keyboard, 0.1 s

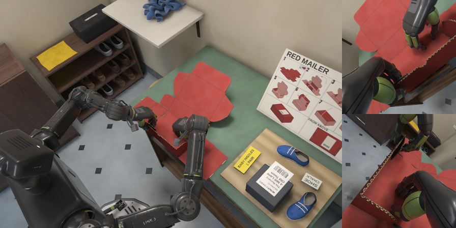R -118 1008 621, 1 100 1, -69 0 72, 26, tips 15 26 124, 21 68 125, 4 68 125, -12 68 121, -28 71 110. L -266 967 668, -3 100 -2, -80 -4 -60, 12, tips 15 -36 122, 21 -62 124, 5 -64 124, -12 -64 122, -28 -66 109. Base. Camera 1025, -14 79 60, 99 17 0

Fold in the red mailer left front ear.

R> x15 L> a4 w3 k1 x12 thumb 0 -3 -2 index 0 2 -1
